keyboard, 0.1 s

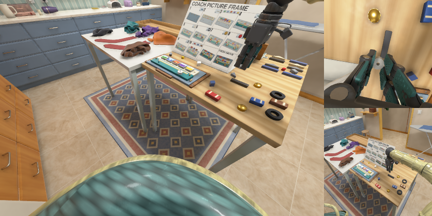R 371 227 479, 0 100 -1, -80 0 -60, 21. Base. Camera 1135, 0 74 67, 100 0 0

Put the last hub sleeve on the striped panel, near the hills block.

> a25 w9 x21
